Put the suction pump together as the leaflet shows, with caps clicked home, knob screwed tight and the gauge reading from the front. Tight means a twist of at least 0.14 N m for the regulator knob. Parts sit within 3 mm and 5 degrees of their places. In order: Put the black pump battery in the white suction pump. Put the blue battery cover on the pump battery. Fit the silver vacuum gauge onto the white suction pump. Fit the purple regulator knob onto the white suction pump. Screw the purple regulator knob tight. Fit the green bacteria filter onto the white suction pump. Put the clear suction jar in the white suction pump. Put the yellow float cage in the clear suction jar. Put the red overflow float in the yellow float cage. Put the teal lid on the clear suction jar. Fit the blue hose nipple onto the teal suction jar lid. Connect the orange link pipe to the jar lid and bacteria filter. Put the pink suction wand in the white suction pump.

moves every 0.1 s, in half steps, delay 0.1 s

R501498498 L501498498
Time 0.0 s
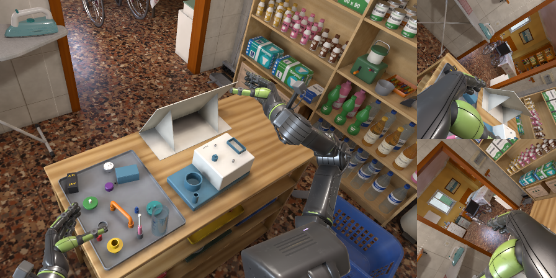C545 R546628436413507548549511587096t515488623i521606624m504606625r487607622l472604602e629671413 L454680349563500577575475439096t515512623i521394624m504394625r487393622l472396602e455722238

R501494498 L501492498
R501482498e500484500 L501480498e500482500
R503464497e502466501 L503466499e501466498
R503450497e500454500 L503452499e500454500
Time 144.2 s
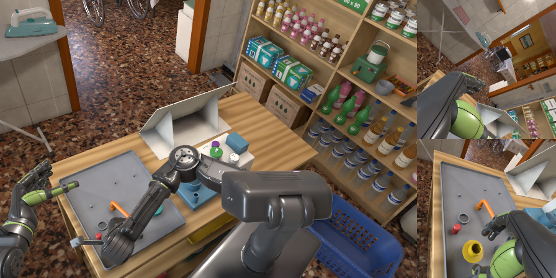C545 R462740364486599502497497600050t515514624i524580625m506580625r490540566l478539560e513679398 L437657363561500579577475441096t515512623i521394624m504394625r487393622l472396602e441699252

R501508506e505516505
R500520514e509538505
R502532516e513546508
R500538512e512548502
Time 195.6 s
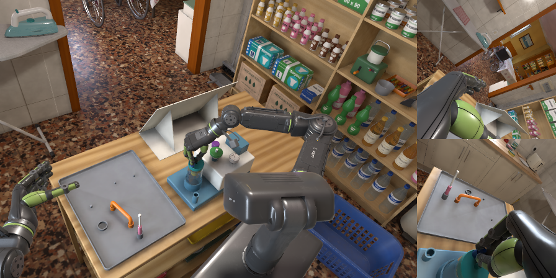C545 R520715433494600498404494472000t515533624i525549625m505541622r490541560l478540555e619662432 L437657363561500579577475441096t515512623i521394624m504394625r487393622l472396602e441699252

R504492499
R502490498t501510497i498494498m500501500
R501490496t502511497r500501499l501501499
Rt502512497i497493498m500499499
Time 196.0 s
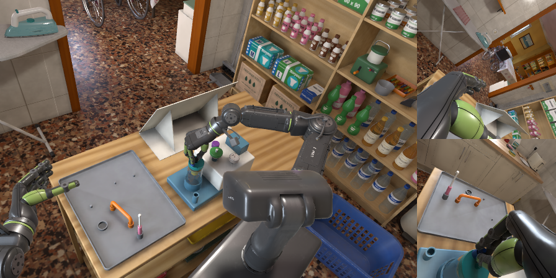C545 R520714434495600497404494471000t514533624i525549625m505542623r490541560l478540555e619662432 L437657364561500579577475441096t515512623i521394624m504394625r487393622l472396602e441699252

Rt503513496r500501498l500501498
Rt503514496i496491496m500496498
Rt503514496i496489496r500500498
R502498498t503515495i496488495r500501498l500501499
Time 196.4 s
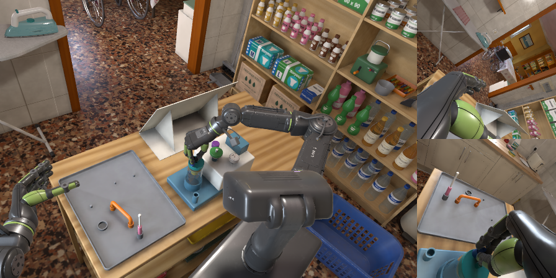C545 R520714433495600497404494471000t515535624i525551626m506542623r490542558l478541553e619662432 L437657363561500579577475441096t515512623i521394624m504394625r487393622l472396602e441699252

Rt501515495l500501498
R502500498t501511497i496489496m499499500r499501498
R500502498i496490496
R500504498m500501500
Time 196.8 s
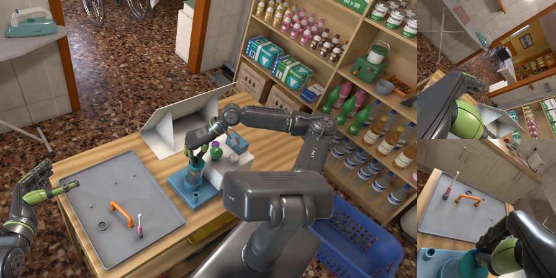C545 R520714434495600497404494471000t515534624i525551626m505541622r490543556l478542551e619662432 L437657363561500579577475441096t515512623i521394624m504394625r487393622l472396602e441699252

R500506498m500501500
R502504498t502513496i498493497
Rt502514496i498492497
Rt502515495m500499500
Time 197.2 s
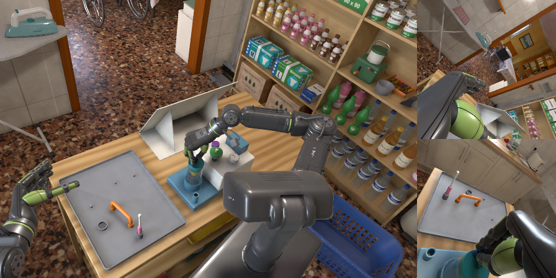C545 R520715433495600497404494471000t514534624i524549625m505541622r489543556l478542551e619662432 L437657363561500579577475441096t515512623i521394624m504394625r487393622l472396602e441699252

Rt502516495i497491497
Rt502516494
Rt502514495i496494497m500501500r500500501l500500501
Rt501505498i498502500m501511502r500499502
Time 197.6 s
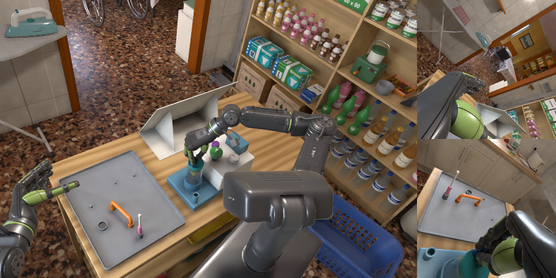C545 R520715434495600497404494472000t515535624i526549625m505541622r489543556l478542551e619663432 L437657363561500579577475441096t515512623i521394624m504394625r487393622l472396602e441699252

Rt500495500i499511501m501521503r500499505l501499504
Rt500491501i499514500m501519503r500498505l501498505
Rt500489501i500515499m501521503
Rt500494501i500512498m500519503r500500502
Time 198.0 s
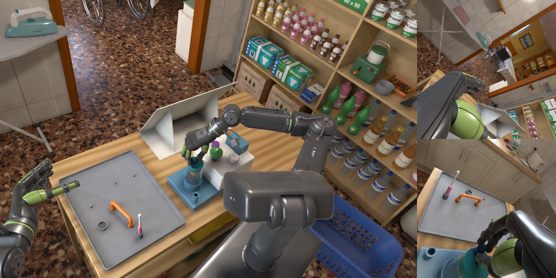C545 R520715434494600497404494472012t515531624i524562626m506556623r490541561l478540555e619663432 L437657363561500579577475441096t515512623i521394624m504394625r487393622l472396602e441699252

Ri499504499m500513501r500500502l500500502
Rt500499500i499499500m500502500
R503492496m500496500r500500502
R502480498r500500502l501500501
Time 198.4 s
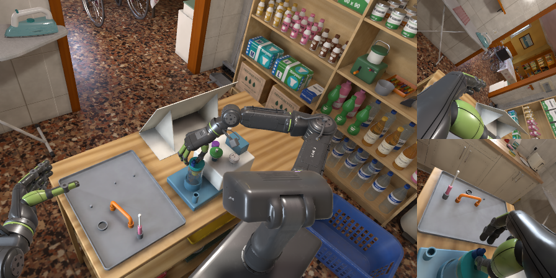C545 R520715434495600497404494471026t515527624i524568625m506570625r490541563l478540558e619663432 L437657363561500579577475441096t515512623i521394624m504394625r487393622l472396602e441699252

R500464498i500499500
R500452498l501500501
R500450498r500499501l500499501
R500458498
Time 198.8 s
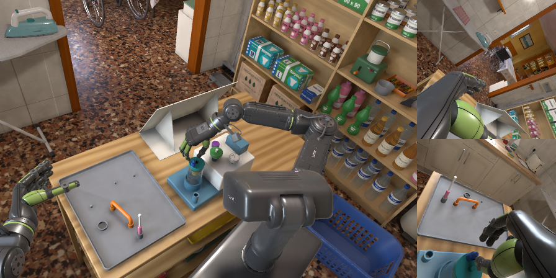C545 R520709433495600497404494472024t515527624i524567625m506567625r490541565l479540559e619662432 L437657363561500579577475441096t515512623i521394624m504394625r487393622l472396602e441699252

R500472498
hold
R502496498
hold
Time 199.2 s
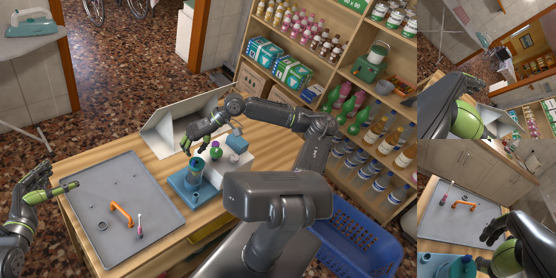C545 R520703433495600497404494472024t515527624i524567625m506567625r490540566l478539559e619661432 L437657363561500579577475441096t515512623i521394624m504394625r487393622l472396602e441699252

hold
R506502503t500488500i500512500m500512500
R511506506502500498500t500476500i500524500m500524500
R515510508t500475500i500525500m500525500
R517514508501500496500i500516500
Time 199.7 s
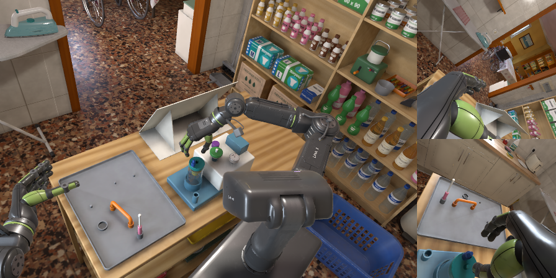C545 R521704435495600498404495471056t515512625i524583626m506583626r490540566l478539559e620661431 L437657363561500579577475441096t515512623i521394624m504394625r487393622l472396602e441699252

R515520508501500496500
R511522506
R510522503502500498500
R508524503
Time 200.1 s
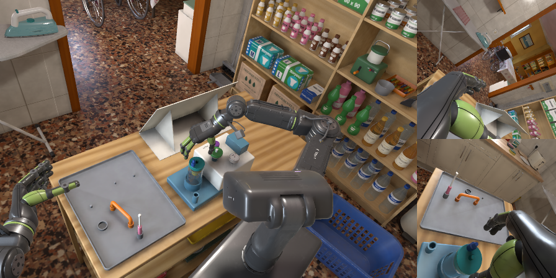C545 R524709436497600498404497472078t515500624i524593626m506594625r490540566l478539559e621663431 L437657363561500579577475441096t515512623i521394624m504394625r487393622l472396602e441699252

R504524501502500498500
R504524499500500498500
R502526498500500498500
R502526500
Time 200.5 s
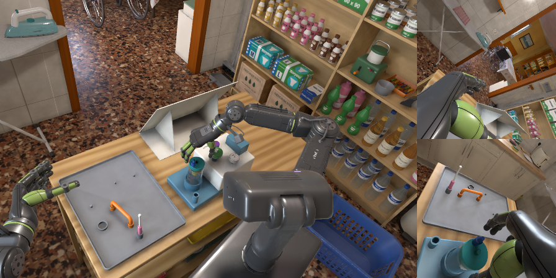C545 R525714437499600499404499471078t515500624i524593626m506594625r490540566l478539559e622664431 L437657363561500579577475441096t515512623i521394624m504394625r487393622l472396602e441699252

R502524498
R502522498
R502520498
R500516498
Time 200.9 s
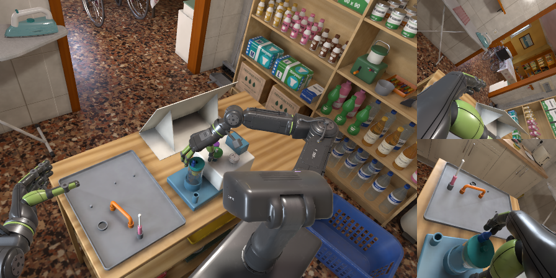C545 R525719437499600499404499471078t515500624i524593626m506594625r490540566l478539559e621665431 L437657363561500579577475441096t515512623i521394624m504394625r487393622l472396602e441699252

hold
hold
hold
R502498498t500505500i500496500m500495500
hold
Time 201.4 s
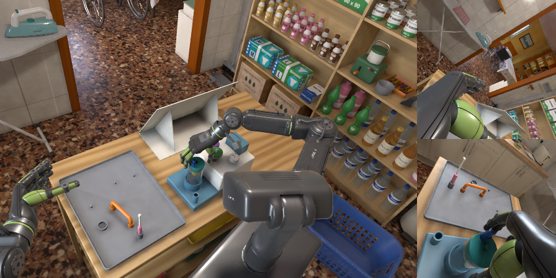C545 R525722437499600499404499471078t515500624i524593626m506594625r490540566l478539559e621665431 L437657363561500579577475441096t515512623i521394624m504394625r487393622l472396602e441699252

Rt500505500i500496500m500495500
Rt500505500i500496500m500495500
Rt500505500i500496500m500495500
Rt500505500i500496500m500495500
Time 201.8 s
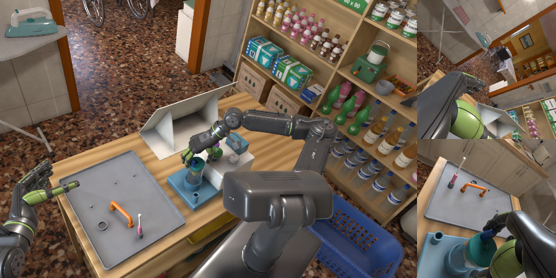C545 R525722437499600499404499471065t515507624i524588626m506587625r490540566l478539559e621665431 L437657363561500579577475441096t515512623i521394624m504394625r487393622l472396602e441699252

Rt500504500i500496500m500495500
Rt500504500i500496500m500495500
Rt500504500i500496500m500500499
Rt500499500i500495500m500501500
Ri500495500
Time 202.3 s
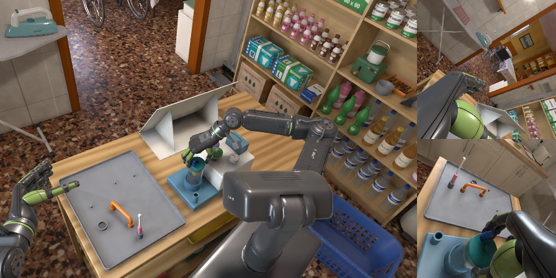C545 R525722437499600499404499471056t515511624i524583626m506583626r490540566l478539559e621665431 L437657363561500579577475441096t515512623i521394624m504394625r487393622l472396602e441699252

Rt500506500i500498500m500496500
Rt501514499i499496500m500493499r500500497l501501498
Rt502520498i499494499m500491498
Ri499493499l501501497
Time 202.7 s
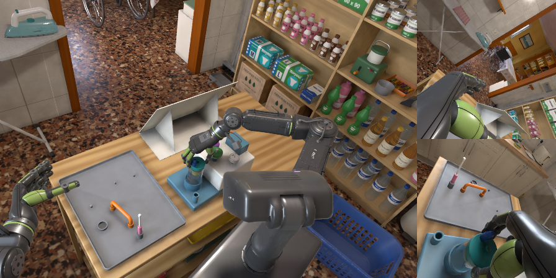C545 R525722437499600499404499471055t515512624i524581626m506582625r490540565l478539559e621665431 L437657363561500579577475441096t515512623i521394624m504394625r487393622l472396602e441699252

Rt501518498i499491499m500490498r500500497
R500496498500504500500l501500498
R500496498500510500500r500500497l500500498
R501496496500514502500r500500497l500500498
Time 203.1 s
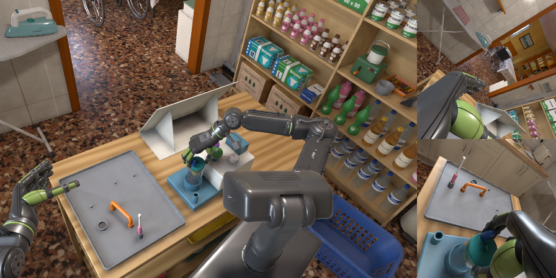C545 R525722437500600499404499472053t515513625i523581625m506581625r490540562l479540556e621665431 L437657363561500579577475441096t515512623i521394624m504394625r487393622l472396602e441699252

R501498496500514502500
R500498498500510500500r500501497l500501498
R500496498
hold
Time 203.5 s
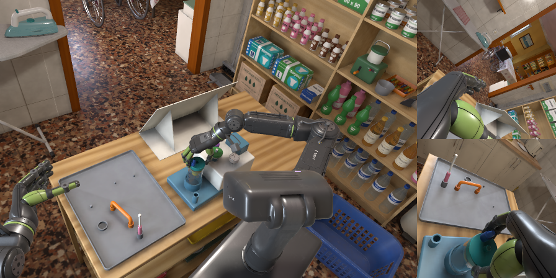C545 R525722437499600499402499481053t515513625i523581625m506581625r490540559l478540554e623666430 L437657363561500579577475441096t515512623i521394624m504394625r487393622l472396602e441699252

Rr500501499l500501498
R500496498502502502500
hold
Ri500492499r500501499
